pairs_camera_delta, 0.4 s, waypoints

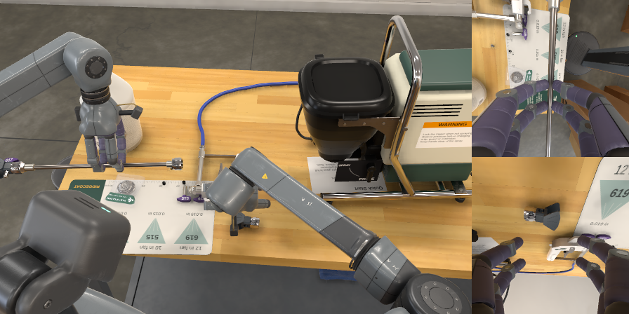R 5 101 1260, 7 11 99, -100 4 6, 97, tips 22 -58 176, 22 59 176, -22 59 176, -22 -59 176. L -296 15 1163, 2 80 60, 0 60 -80, 3, tips 22 11 175, 22 -11 175, -22 -12 175, -22 10 175. Camera 1090, -2 -67 -74

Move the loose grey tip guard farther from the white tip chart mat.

R: position x=+4 y=+2 z=-5 rotation rx=-7.2 ry=-6.6 rz=-35.2 grip=-30 thumb thumb_x=+0 thumb_y=+15 thumb_z=+0 index index_x=+0 index_y=-20 index_z=+0 middle middle_x=+0 middle_y=-20 middle_z=+0 ring ring_x=+0 ring_y=+18 ring_z=+0 | L: position x=+0 y=+0 z=-2 rotation rx=+0.1 ry=-0.3 rz=+0.3 grip=-3 thumb thumb_x=+0 thumb_y=-30 thumb_z=-17 index index_x=+0 index_y=+43 index_z=-27 middle middle_x=+0 middle_y=+43 middle_z=-30 ring ring_x=+0 ring_y=-40 ring_z=-27
